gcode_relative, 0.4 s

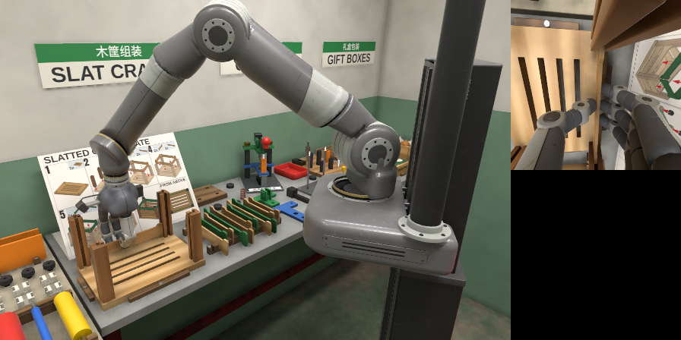R 662 104 54, 8 -5 -100, 85 -52 10, 1, tips 0 -10 174, 30 14 178, 0 14 177, -30 15 177. Base. Camera 54 801 570, 29 -89 -34, -95 -31 0

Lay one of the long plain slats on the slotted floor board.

G91 G1 X0.2 Y0.2 Z1.9 A0.0 B0.0 C0.0 S8.4
M100 (thumb) 0.0 -10.0 2.5
M100 (index) 0.0 9.8 2.4
M100 (middle) 0.0 9.7 2.4
M100 (ring) 0.0 9.2 2.3
